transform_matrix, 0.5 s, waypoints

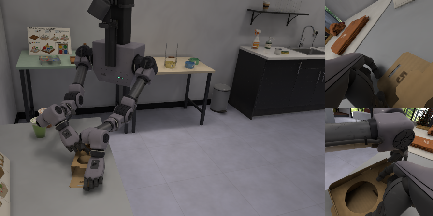R 571 104 71, -38 22 -90, 58 82 -5, 51, tips 16 2 124, 25 92 125, 5 44 74, -11 40 66, -27 37 60. L 715 254 -1, -7 5 -100, -97 -22 6, 16, tips 16 -25 108, 23 -68 109, 5 -44 74, -11 -40 66, -27 -37 59. Base. Camera 1541 804 855, -87 -27 -42, -33 94 9
right matrix: -0.721 0.576 -0.384 0.571 0.535 0.816 0.219 0.104 0.440 -0.048 -0.897 0.071; gripper: 0.051; thumb: 0.016 0.002 0.124; index: 0.025 0.092 0.125; middle: 0.005 0.044 0.074; ring: -0.011 0.040 0.066; little: -0.027 0.037 0.060
left matrix: 0.212 -0.974 -0.075 0.715 -0.975 -0.216 0.049 0.254 -0.064 0.063 -0.996 -0.001; gripper: 0.016; thumb: 0.016 -0.025 0.108; index: 0.023 -0.068 0.109; middle: 0.005 -0.044 0.074; ring: -0.011 -0.040 0.066; little: -0.027 -0.037 0.059
base: 0.000 0.000 0.000

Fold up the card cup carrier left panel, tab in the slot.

right matrix: -0.717 0.581 -0.385 0.566 0.540 0.812 0.221 0.103 0.441 -0.050 -0.896 0.061; gripper: 0.049; thumb: 0.013 0.003 0.125; index: 0.025 0.090 0.126; ring: -0.011 0.041 0.067; little: -0.027 0.037 0.059
left matrix: 0.208 -0.975 -0.080 0.707 -0.976 -0.212 0.047 0.251 -0.063 0.068 -0.996 0.011; thumb: 0.016 -0.024 0.109; index: 0.023 -0.068 0.110
